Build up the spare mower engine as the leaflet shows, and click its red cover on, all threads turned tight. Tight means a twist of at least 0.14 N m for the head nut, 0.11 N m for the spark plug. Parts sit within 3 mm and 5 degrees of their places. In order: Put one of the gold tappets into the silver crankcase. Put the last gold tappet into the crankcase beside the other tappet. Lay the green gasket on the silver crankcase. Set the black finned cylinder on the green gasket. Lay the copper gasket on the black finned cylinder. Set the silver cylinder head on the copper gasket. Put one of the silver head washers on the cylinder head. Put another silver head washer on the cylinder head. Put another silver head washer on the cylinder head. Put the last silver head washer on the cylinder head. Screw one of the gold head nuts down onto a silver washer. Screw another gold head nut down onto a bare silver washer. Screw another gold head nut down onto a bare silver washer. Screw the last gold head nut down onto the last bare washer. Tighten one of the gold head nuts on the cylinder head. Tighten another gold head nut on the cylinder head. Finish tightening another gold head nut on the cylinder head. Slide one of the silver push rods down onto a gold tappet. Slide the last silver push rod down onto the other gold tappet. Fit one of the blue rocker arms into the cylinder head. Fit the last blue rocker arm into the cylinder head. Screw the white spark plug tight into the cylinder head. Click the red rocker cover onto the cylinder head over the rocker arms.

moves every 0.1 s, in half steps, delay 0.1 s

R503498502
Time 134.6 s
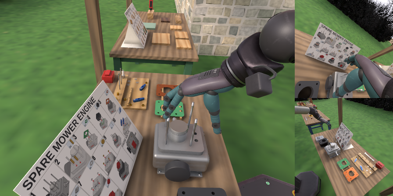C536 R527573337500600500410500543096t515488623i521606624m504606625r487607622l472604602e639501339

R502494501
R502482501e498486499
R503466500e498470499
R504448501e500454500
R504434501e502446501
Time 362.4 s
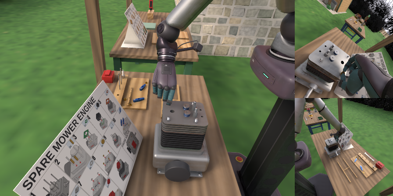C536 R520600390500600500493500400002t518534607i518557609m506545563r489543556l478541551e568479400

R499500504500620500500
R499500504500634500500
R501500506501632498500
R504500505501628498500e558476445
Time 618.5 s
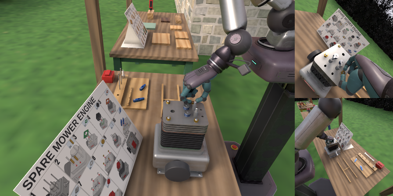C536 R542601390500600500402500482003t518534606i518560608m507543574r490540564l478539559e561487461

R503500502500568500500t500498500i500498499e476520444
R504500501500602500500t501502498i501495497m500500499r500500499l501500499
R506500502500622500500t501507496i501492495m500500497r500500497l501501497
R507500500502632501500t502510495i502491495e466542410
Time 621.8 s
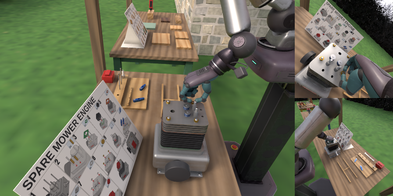C536 R542600390500600499400500503001t517534606i518558608m506543574r490540566l479539559e558489454

R506500499500634500500i501492496m500500497r500500497
R506500499502612501500t502510495i501491496m500500497r500500497l501501498
R504498498503574500500m500500497l501501498
Rm500500497r500500497l501501498
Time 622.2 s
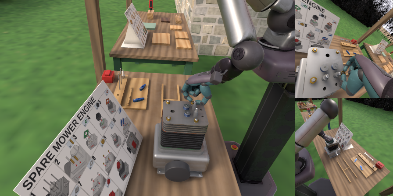C536 R542601390499600499431500573001t517534606i518558608m506543570r490540562l479540556e553496441

Rt501510495m500500497r500500497l500500498
hold
Ri502491495m500500497r500501497l500500498
R502500501500492500500t500507496i501493496r500501499
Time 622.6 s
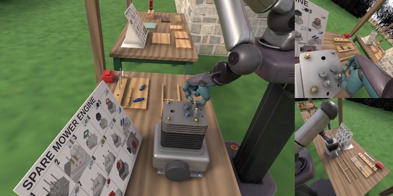C536 R543600390500600501444499583001t518534606i518558608m507543566r490540559l479540553e552497439

R500500500497458500500t500502499i500497499m500500501r500500501l501500500
R499500502497416500500t500499500i500501500l500500501e513474544
R499500502500384500500t500497500i500503500
R500500503500368500500
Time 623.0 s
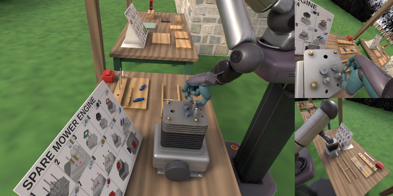C536 R542601390500600500430500571001t518534606i518558608m507543566r491540559l479540553e553495441

R502498504500362500500e532462601
R502498504500368500500t500501500m500500503r500500502l500500502
R504496505499402502500t500501500m500500504
R505498503499444502500m500500505
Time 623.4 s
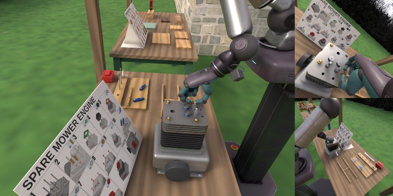C536 R542601390500600500400500507005t518532606i518561608m507543567r491540560l478540554e558489455

Rm500500504r500500502l500500502
Rm500500503
Rr500500502
Rm500500501r500500502l500500502
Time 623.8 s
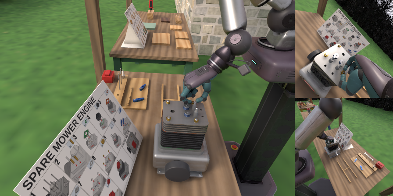C536 R542601390500600500402500482004t518533606i518561608m507543573r491540562l478540556e560488461

R500498503500502500500t500504500i501494499r499500504l501499503
R502498501500506500500
R502498501500530500500i500495500r500500502
R504500501500568500500t500499500i500499499e476520444
R504500501500602500500t500502498i500496497m500501499r500500499l500500499
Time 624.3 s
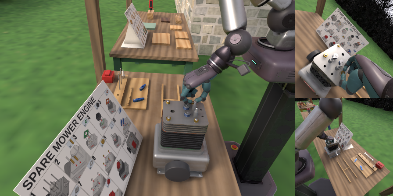C536 R542600390500600499401500486001t518535607i519558609m507543574r490540566l479539560e560488460

R506500502500622500500t501506496i502493495m500500497r500500497l500500497
R507500500502632501500t502509495i502491495
R506500499502634501500m500500497r500500497e470548418
R506498499503612500500t501510495m500500497r500500497l501501498
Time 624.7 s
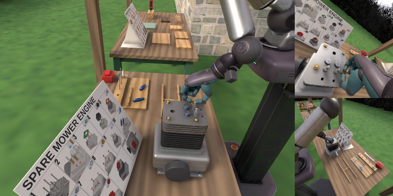C536 R542601390500600499411500545001t518534606i519558608m507543571r490540564l479539557e555492447

R504498498503572500500m500500497r500500497l501501498
Rm500500497r500500497l501501498
R503498500500514500500i501491495m500500497r500500497l500500498
hold
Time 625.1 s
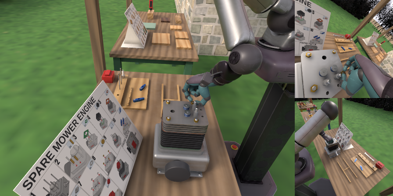C536 R542601390500600500442499581001t518535606i519558608m507543568r490540561l479540555e552498440

Rm500500497r500501497l500500498
hold
R502500501500492500500t501507496i501493496
R502500501500456500500t500502499i500497499m500500501r500500501
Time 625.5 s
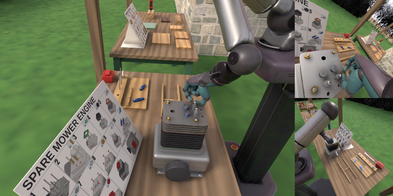C536 R542601390500600500444500583001t518535606i518558608m507543564r490541557l479540553e552498439

R500500503500416500500t500499500i500501500m500500502l500500501
R500500503499384502500t500497500i500502500r500499501e521462564
R499498504500368500500
R500498503500362500500
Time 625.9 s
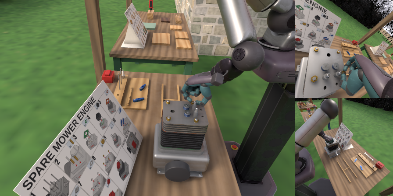C536 R542601390500600500419500558002t518534606i518559608m507543566r491540558l479540553e554494444

R502496504500368500500t500501500i500502500m500500502r500500502l500500501e535466607
R505498503499402502500t500501500m500500504r500500503l501499502
R505498503499444502500m500500506r500500503l501498503
R503498502m500500505l501498503
